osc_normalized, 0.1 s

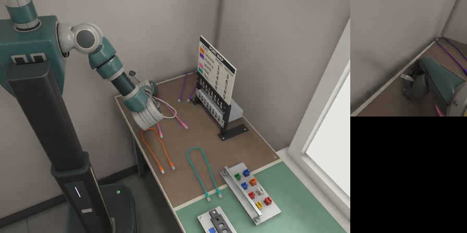R 385 -349 824, 41 36 -84, 64 -77 -2, 7, tips 17 31 107, 18 63 108, 6 43 74, -9 40 66, -21 39 60. Base. Camera -835 -306 1908, 67 -12 -73, -18 -98 0

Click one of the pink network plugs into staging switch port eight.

[-0.004, 0.002, -0.017, 0.000, 0.000, 0.000, 0.85, 0.000, 0.000, 0.000, 0.000, 0.000, 0.000, 0.000, 0.000, 0.000, 0.000, 0.000, 0.000, 0.000, 0.000, 0.000, 0.000, 0.000, 0.000]
